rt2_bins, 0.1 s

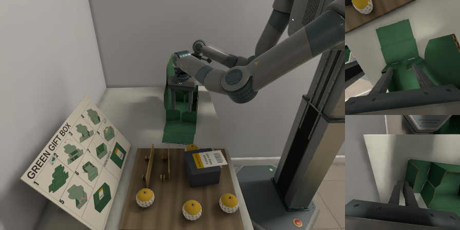R 536 -361 50, 27 9 -96, 15 98 14, 14. L 582 -51 85, -1 0 -100, 96 -28 -1, 71. Base. Camera 635 897 689, 0 -83 -56, -100 1 -1

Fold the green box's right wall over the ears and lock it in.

0 128 130 125 125 129 127 227 128 128 128 128 128 128 113 128 128 128
